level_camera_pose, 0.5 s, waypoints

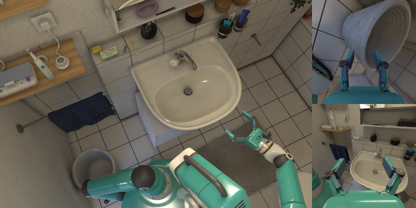R 319 982 293, -71 7 70, 70 -6 71, 96. L -320 1805 88, -45 84 31, -68 -54 49, 54. Camera 2135, 0 94 35, 100 0 0
R580746323429507570570494571096 L420951272455584531432446549054

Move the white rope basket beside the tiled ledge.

L416962276456584531432446549054
